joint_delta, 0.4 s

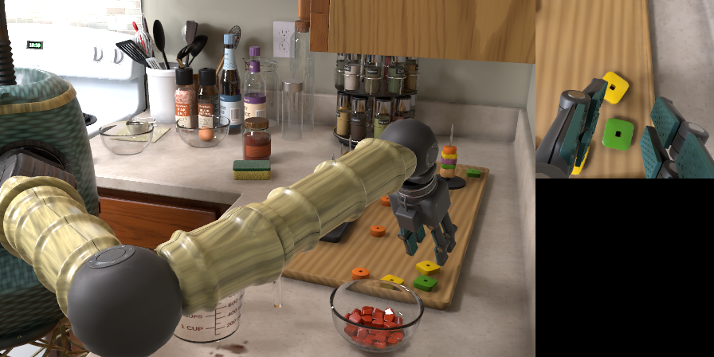R joints 148 81 42 110 102 67 -3, 693 -502 998, 43 25 -87, 48 -88 -1, 43. Torso joints 520. Base. Camera 76 -1314 1490, 34 87 -36, 93 -37 0

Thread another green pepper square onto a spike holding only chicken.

R497500499495502500482500 B500500500
